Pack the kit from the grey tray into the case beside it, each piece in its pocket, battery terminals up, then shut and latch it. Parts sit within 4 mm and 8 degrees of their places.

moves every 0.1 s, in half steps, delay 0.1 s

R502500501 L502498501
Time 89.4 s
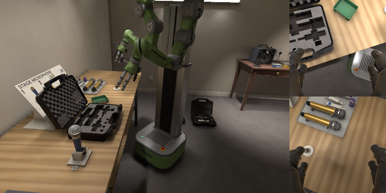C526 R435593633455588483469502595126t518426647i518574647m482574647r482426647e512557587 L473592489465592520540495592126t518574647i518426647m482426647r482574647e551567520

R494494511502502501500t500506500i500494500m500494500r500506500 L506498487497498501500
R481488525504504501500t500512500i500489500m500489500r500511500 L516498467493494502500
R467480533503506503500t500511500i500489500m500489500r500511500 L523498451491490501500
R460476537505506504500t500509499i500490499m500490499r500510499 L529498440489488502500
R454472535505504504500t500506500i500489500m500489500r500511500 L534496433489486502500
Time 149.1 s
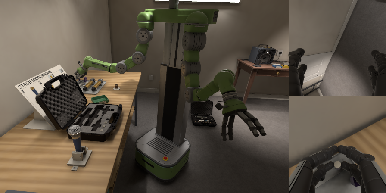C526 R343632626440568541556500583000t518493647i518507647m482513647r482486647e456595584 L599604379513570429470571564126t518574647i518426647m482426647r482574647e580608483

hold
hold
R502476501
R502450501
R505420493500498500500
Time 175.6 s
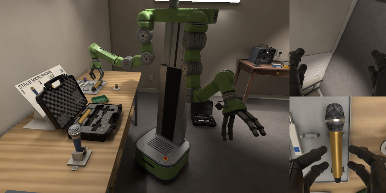C526 R397625597500600500600500491040t518472646i518528647m482528647r482472646e468585581 L599604379513570429470571564126t518574647i518426647m482426647r482574647e580609482

hold
hold
hold
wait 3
R498516499
R498534499e503514499
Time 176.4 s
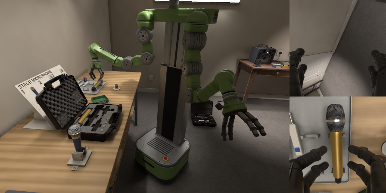C526 R396626597500600500600500491040t518472646i518528647m482528647r482472646e468586581 L599604379513570429470571564126t518574647i518426647m482426647r482574647e580609482

R498544499e509514499
R500546500e507520498 Le502500501
R500542500
R499534502
R501518503
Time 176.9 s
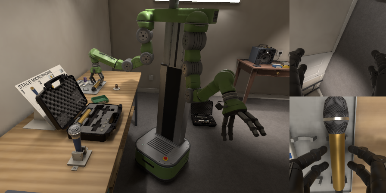C526 R396637597501600500600499491040t518472646i518528647m482528647r482472646e469591581 L599604379513570429470571564126t518574647i518426647m482426647r482574647e580609482

hold
R502498501
Rt500502500i500497500m500497500r500502500
Rt500507500i500492500m500495500r500508500
Rt500509500i500495500m500495500r500509500
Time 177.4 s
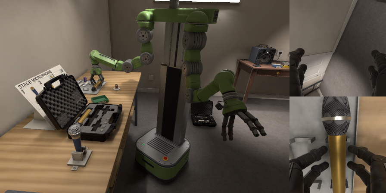C526 R396639597500600500600500491034t518475646i518525647m482526647r482475646e469592581 L599604379513570429470571564126t518574647i518426647m482426647r482574647e580609482

Rt500504500i500495500m500495500r500504500
Rt500499500i500499500m500499500r500501500
Rt500511496i500482494m500482494r500516494
Rt500523490i500467485m500468485r500532485
Rt500531485i500458476m500459477r500541476
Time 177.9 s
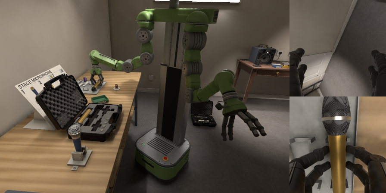C526 R396639597500600500600500491027t518479646i518521646m482522646r482479646e470592581 L599604379513570429470571564126t518574647i518426647m482426647r482574647e580609482

Rt500529486i500460478m500461479
Rr500539478
Ri500461479m500462480
Rr500538479
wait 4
R502496501
hold
hold
hold
R501474503t500527487i500462480m500463481r500538480
R503448499
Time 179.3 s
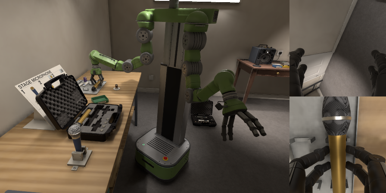C526 R396638597500600500600500491026t518479646i518521646m482521646r482480646e469591581 L599604379513570429470571564126t518574647i518426647m482426647r482574647e580609482

R505422485
R510412465e504440489 Le500502500
R516428431e516440478 Le498502499
R525456399498500499500
R529474381
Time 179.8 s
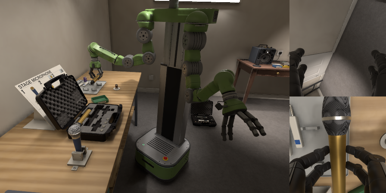C526 R398620586499600500600501491026t518480646i518521646m482521646r482480646e473579577 L599604379513569429470571564126t518574647i518426647m482426647r482574647e580610482

R528480378e524490468
R528486378496500499500e517496470
R530488379e512498470
R530490377e508496471
R530492377e501496468
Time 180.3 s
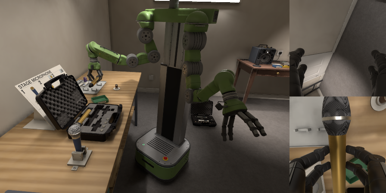C526 R405616554499600500600501491026t518480646i518521646m482521646r482480646e478578568 L599604379513570429470571564126t518574647i518426647m482426647r482574647e580610482

R530494377496502499500
R528496378
R528496378
R530498377
R530502377496500499500
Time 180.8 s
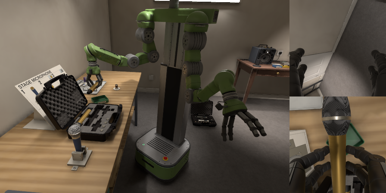C526 R413615521499600499599500490026t518480646i518521646m482521646r482480646e476575558 L599604379513570429470571564126t518574647i518426647m482426647r482574647e580610482

R530504377
R530506379
R530508379497500501500
R530510379
R530512379496500501500
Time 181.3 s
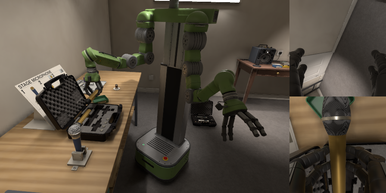C526 R420617489500600498599500490026t518480646i518521646m482521646r482480646e472573542 L599605379513570429470571564126t518574647i518426647m482426647r482574647e580610482

R528516385
R524520400
R517528434
R509532467
R503520491
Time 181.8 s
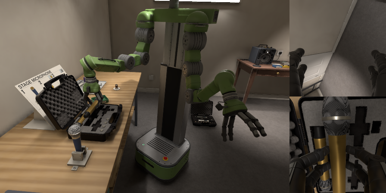C526 R426624464500600497599500490026t518480646i518521646m482522646r482480646e470571529 L599605379513570429470571564126t518574647i518426647m482426647r482574647e580610482

R502504501
R501498503497502501500
hold
hold
hold
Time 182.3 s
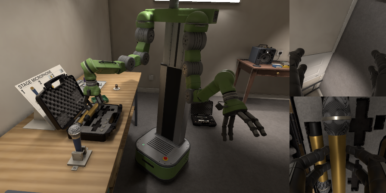C526 R426625463499600496599500489026t518480646i518521646m482522646r482480646e470572529 L599605379513570429470571564126t518574647i518426647m482426647r482574647e580610482

hold
R501498504
hold
R501498504
hold
hold
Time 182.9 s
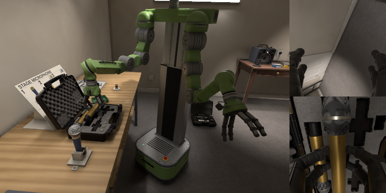C526 R426626463499600496599500489026t518480646i518521646m482522646r482480646e470572529 L599605379513570429470571564126t518574647i518426647m482426647r482574647e580610482

hold
R499508504
R497516503
R498518506
R499514504500498500500
R501510509
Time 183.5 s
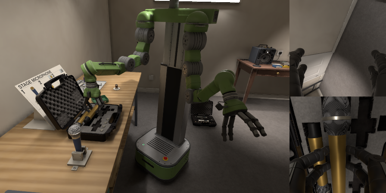C526 R426629464499600496599500489026t518480646i518521646m482521646r482480646e470574529 L599605379513570429470571564126t518574647i518426647m482426647r482574647e580610482

R501504509500500500500
R502502507503500499500
R501504503506500500500
R500504500506500500500
R500502500504500499500
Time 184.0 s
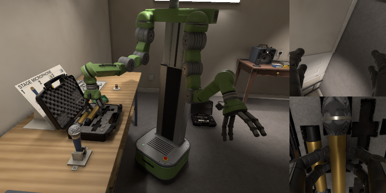C526 R426632465500600499599500490026t518480646i518521646m482522646r482480646e470574528 L599605379513570429470571564126t518574647i518426647m482426647r482574647e580610482

hold
hold
R501498503t500521491i500470487m500471488r500530487
R499498502t500507498i500489497m500490497r500511497
Rt500499500i500501500m500501500r500499500
Rt500499500i500501500
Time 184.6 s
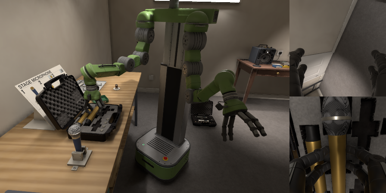C526 R426632464500600501599500490027t518478646i518522646m482522646r482479646e469573528 L599605379513570429470571564126t518574647i518426647m482426647r482574647e580610482

Rt500499500i500502500m500501500r500499500
Rt500499500i500502500m500502500r500499500
Rt500498500i500503500r500497500
Rt500497500i500503500m500502500r500497500
hold
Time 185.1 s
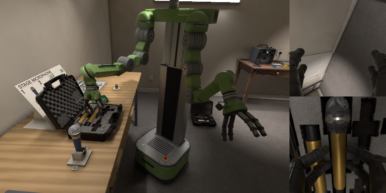C526 R426632464500600501599500490033t518476646i518525646m482525646r482476646e469573528 L599605379513570429470571564126t518574647i518426647m482426647r482574647e580610482

Rm500501500r500498500
Rr500499500
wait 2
R501482503
R501462503
R499444502
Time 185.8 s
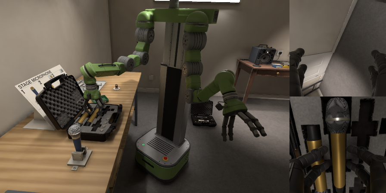C526 R426628464500600501599500490036t518474646i518526646m482526646r482474646e469572528 L599605379513570429470571564126t518574647i518426647m482426647r482574647e580610482

R501438504t500499500m500501500r500499500
R499444504
R499460502
R499478502
hold
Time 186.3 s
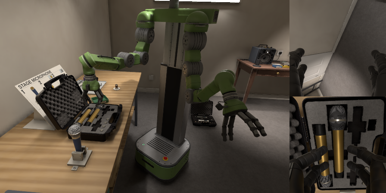C526 R426616464500600500599500490037t518473646i518526646m482527646r482473646e469566527 L599605379513570429470571564126t518574647i518426647m482426647r482574647e580610482

hold
hold
B497497500
B489489500
B480479500
B476475500
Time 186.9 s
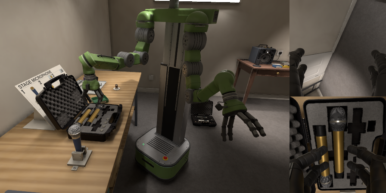C526 R426617467500600501599500490037t518473646i518526646m482527646r482473646e468566533 L599606382513570430470570565126t518574647i518426647m482426647r482574647e580610488

B479479500
R501498504
hold
hold
hold
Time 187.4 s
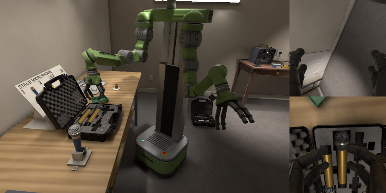C526 R425616479500600500599500490037t518473646i518526646m482527646r482473646e468565541 L598604394513569429470571564126t518574647i518426647m482426647r482574647e579610496

hold
hold
hold
hold
hold
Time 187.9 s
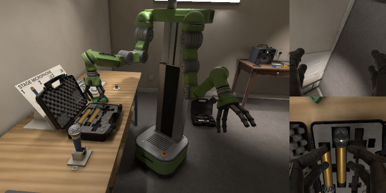C526 R425616479500600500599500490037t518473646i518526646m482527646r482473646e468565541 L598604393513569429470571564126t518574647i518426647m482426647r482574647e579610496

hold
R495500515499514502500t500502500i500499500m500498500r500502500
R487498536501528504500t500504499i500495499m500495499r500506499
R478498556499546508500t500501500i500499500m500499500r500502500
R472500567500560511500t500504499i500494499m500494499r500506499
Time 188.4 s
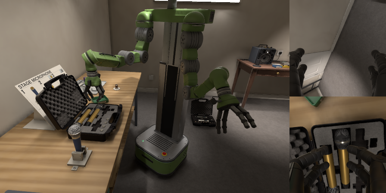C526 R423616482498600501597502476032t518476646i518524646m482524646r482476646e469567545 L598605392513570429470571564126t518574647i518426647m482426647r482574647e579610496

R470502574500568511500t500499501i500501501m500501501r500498501
R467502575500570513500
R465502577500572513500i500503501
R466502579497572514500
R466502579495572515500
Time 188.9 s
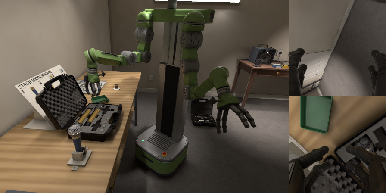C526 R414617502488599504563511423033t518475647i518524647m482525647r482475647e472569557 L598605392513570429470571564126t518574647i518426647m482426647r482574647e579610496

R466502579495572515500e511526536 Le502500501
R467502577493572514500e508528532
R466504577492572516500e508530530 Le501500498
R466502577492570516500e510522531
R468502578490570518500e512518532
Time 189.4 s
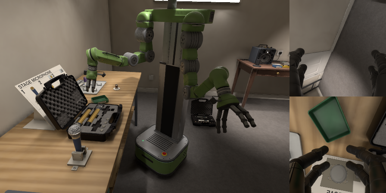C526 R404618522478597509499509400034t518475647i518525647m482525647r482475647e475576567 L598605393513570429470571564126t518574647i518426647m482426647r482574647e579610495

R468500580487570519500e511526529 Le501500498
R466502579484570520500e509528529
R467502577483568519500e510520527 Le501500498
R466502577483568519500
R467502577482568521500
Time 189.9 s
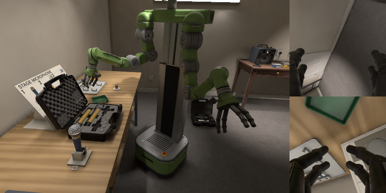C526 R395618543468594512439490421034t518475647i518525647m482525647r482475647e478581575 L598604393513570429470571564126t518574647i518426647m482426647r482574647e580610495

R467502577482568521500
R468502578479566522500
R468502578477566524500
R468504578477564524500
R467502577474564525500
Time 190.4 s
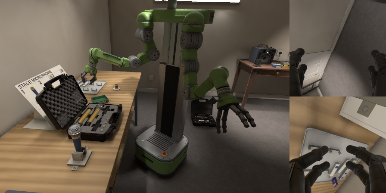C526 R386619564459590516410464476034t518475647i518525647m482525647r482475647e480584580 L598605393513570429470571564126t518574647i518426647m482426647r482574647e579610495

R467502577474564525500
R466502577474564527500
R467502577472562526500
R468502578469560527500
R467500577467560529500
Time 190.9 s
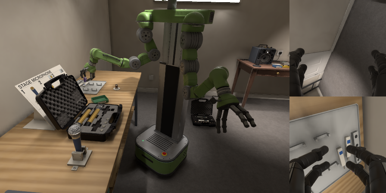C526 R376619584451584521425447539034t518475647i518525647m482525647r482475647e481586585 L598604393513570429470571564126t518574647i518426647m482426647r482574647e579610495

R467502575467560529500
R467502575467558529500
R466502577467558529500
R466502577465556528500
R466502577462556529500
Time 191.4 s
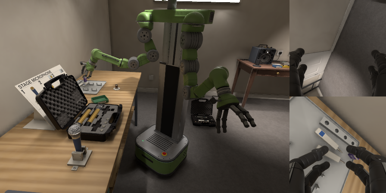C526 R367620605442578525474453584034t518475647i518525647m482525647r482475647e478588588 L598604393513570429470571564126t518574647i518426647m482426647r482574647e579610495

R466502577460554530500
R467502575461552533500
R468504572462550531500
R473506565465546526500
R479510548476532519500
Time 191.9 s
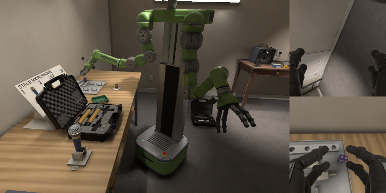C526 R358621625435571528527488595034t518475647i518525647m482525647r482475647e473589593 L598604393513570429470571564126t518574647i518426647m482426647r482574647e579610495

R488516530485520514500
R495512513493510508500
hold
hold
hold
